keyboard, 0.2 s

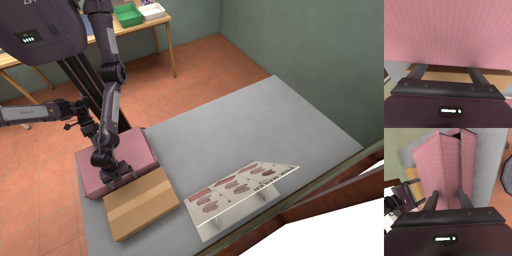R -512 776 431, 30 75 -59, -34 66 67, 50. L -362 820 264, 5 99 -10, 88 0 47, 100. Base. Camera 885, -4 83 56, 100 4 0

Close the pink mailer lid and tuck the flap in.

R> a1 r1 w2 i5 j2 x1 L> x1
